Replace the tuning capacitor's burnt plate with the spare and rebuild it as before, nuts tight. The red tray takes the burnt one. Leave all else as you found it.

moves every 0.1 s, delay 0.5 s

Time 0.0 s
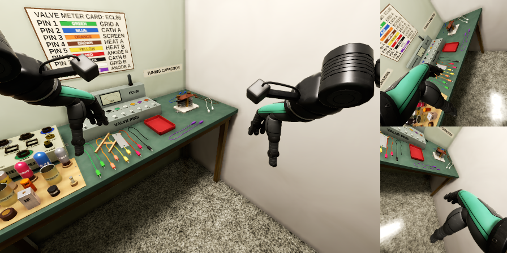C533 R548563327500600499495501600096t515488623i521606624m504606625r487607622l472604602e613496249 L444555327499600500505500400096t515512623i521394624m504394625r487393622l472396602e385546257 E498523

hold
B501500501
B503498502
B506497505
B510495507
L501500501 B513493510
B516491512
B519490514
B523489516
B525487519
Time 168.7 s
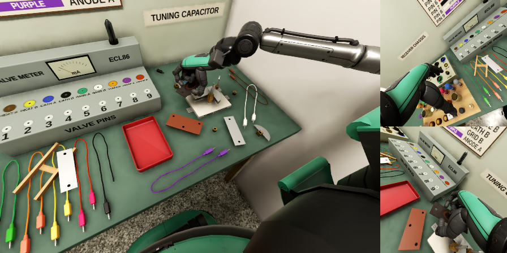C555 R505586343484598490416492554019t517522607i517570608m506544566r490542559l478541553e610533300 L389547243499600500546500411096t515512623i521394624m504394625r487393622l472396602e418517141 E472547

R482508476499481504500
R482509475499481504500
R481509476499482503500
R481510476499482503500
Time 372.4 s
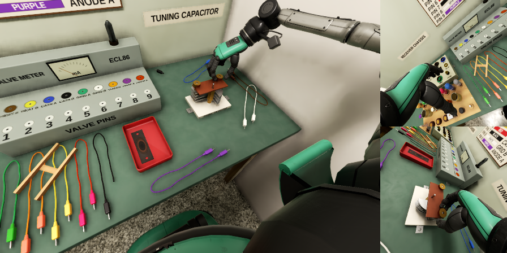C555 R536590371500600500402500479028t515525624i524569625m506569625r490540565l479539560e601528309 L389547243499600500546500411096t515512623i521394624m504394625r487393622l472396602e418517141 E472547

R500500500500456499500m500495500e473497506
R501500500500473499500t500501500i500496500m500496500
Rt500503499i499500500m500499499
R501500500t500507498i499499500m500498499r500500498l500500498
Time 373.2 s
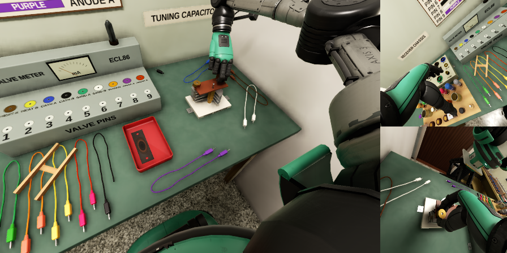C555 R536589372499600500512500401021t515528625i524565625m506564625r490540566l479539560e567527325 L389548243499600500546500411096t515512623i521394624m504394625r487393622l472396602e418517141 E472547

R501500500501537500500t501509498i500497499m500495498l500500498
R501500499501550500500r500500497l500500498e535499491
R502500499500558501500t501509497i500496499m499494498l500500498
R502500499500562501500t501511497r500501497l500501498
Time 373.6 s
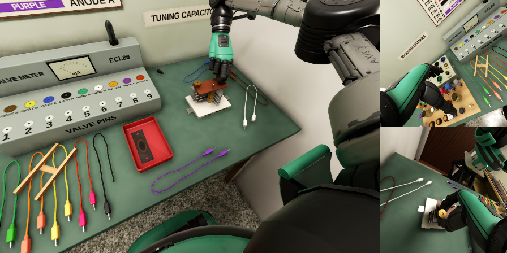C555 R536590372500600500513500401020t515529624i523565625m506564625r490540563l479539557e567527325 L389547243499600500546500411096t515512623i521394624m504394625r487393622l472396602e418517141 E472547

R501500499500563501500t502512497i499495499m499493498l500501498e558499471
R501500499500563501500t502512497
R501500499500563502500r499501499l500501499
R501500499500561501500r499501499l500501499
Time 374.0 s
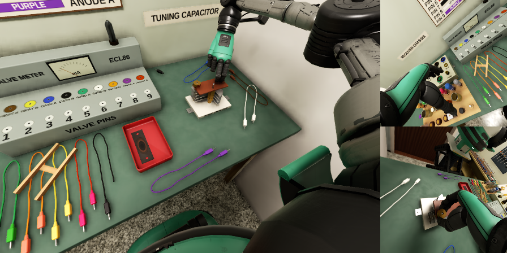C555 R536590372501600501470501405019t515530624i523564625m507564625r490540560l479540554e574528323 L389548243499600500546500411096t515512623i521394624m504394625r487393622l472396602e418517141 E472547

R501500499501557501500
R500500499501552501500
R500500499501548501500i499494498m500492497r500502499
R500500499500546501500
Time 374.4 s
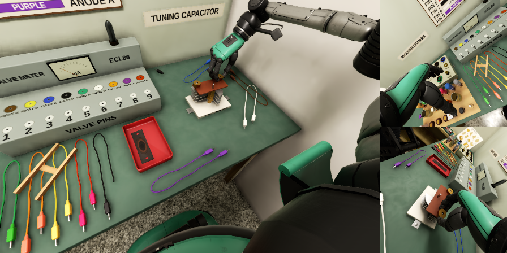C555 R536590372501600500408501461018t515531624i523564625m506564625r491541557l479541552e596527313 L389548243499600500546500411096t515512623i521394624m504394625r487393622l472396602e418517141 E472547

R500500499500545500500
R500500499500545500500
R499500499500547499500
R499500500500550499500e488492518
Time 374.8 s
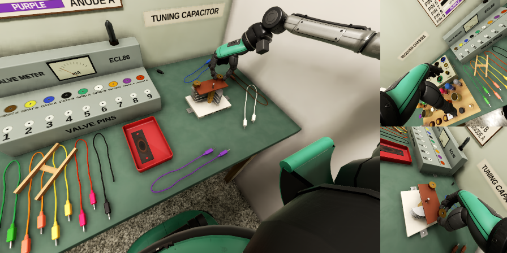C555 R536590371500600499408500538018t515531624i523564625m506564625r490542557l478542551e611530299 L389548243499600500546500411096t515512623i521394624m504394625r487393622l472396602e418517141 E472547

R499500500501553499500
R500500500501557499500e469483534
R500500500500561499500
R500500500500564499500
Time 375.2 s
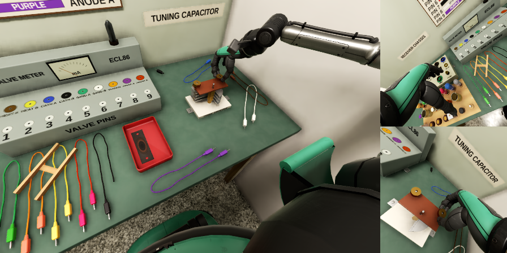C555 R536590371499600499448500585018t515531624i523564625m506564625r490543556l478542551e614531295 L389548243499600500546500411096t515512623i521394624m504394625r487393622l472396602e418517141 E472547

R500500500499564499500
R500500500499562499500e451494529
R500500500499558499500t500508498i500496499m500496498
R500499500500550499500t500502500i500499500m500499500
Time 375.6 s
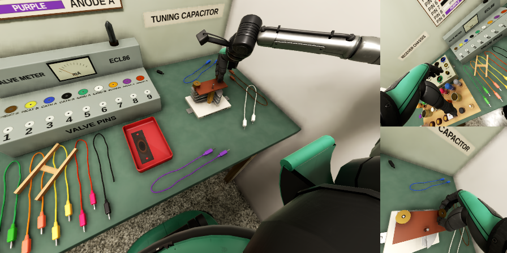C555 R536590371498600500518500598018t515531624i523564625m506564625r490543556l478542551e606528304 L389548243499600500546500411096t515512623i521394624m504394625r487393622l472396602e418517141 E472547

R500500500500534499500t500499500i500501500m500501500
R501500500500504500500t500499500i500502500m500501500e497498501
R501500499500474500500t500499500i500503500m500502500e516493493
R501500499500453500500t500498500i500503500m500503500
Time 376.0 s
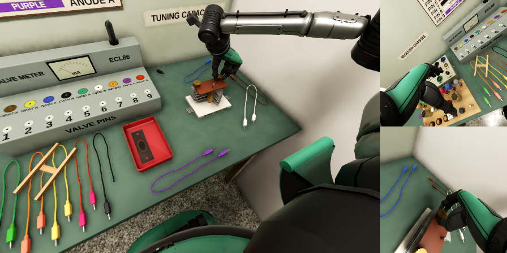C555 R536590371499600500587501549018t516530624i523564625m506563625r490543556l478542551e588524318 L389547243499600500546500411096t515512623i521394624m504394625r487393622l472396602e418517141 E472547

R501500499500443500500t500498500i500501500m500503500
R501500500500439500500
R500500500501437500500t500498500
R500500499501436500500
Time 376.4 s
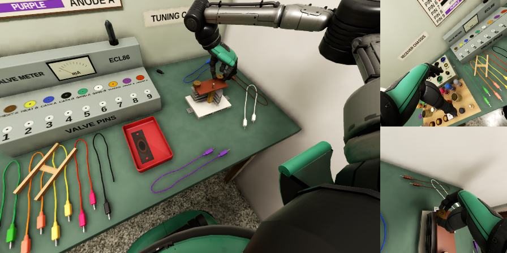C555 R536590371500600500600500506021t516529624i524565625m506565625r490543556l478542551e578524322 L389548243499600500546500411096t515512623i521394624m504394625r487393622l472396602e418517141 E472547

R500500498501437500500t499498499
R501500499501441500500
R501500500501445501500
R501499501501450501500
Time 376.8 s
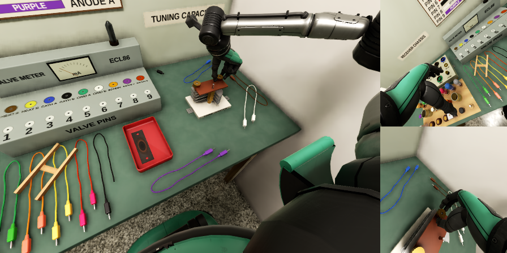C555 R536590372500600500571501570025t516527624i524567625m506568625r490543556l478542551e593524315 L389548243499600500546500411096t515512623i521394624m504394625r487393622l472396602e418517141 E472547

R501499501501453501500t499500501
R501499501500454501500
R501500502500455501500r500499502l500499501
R501500502500455501500
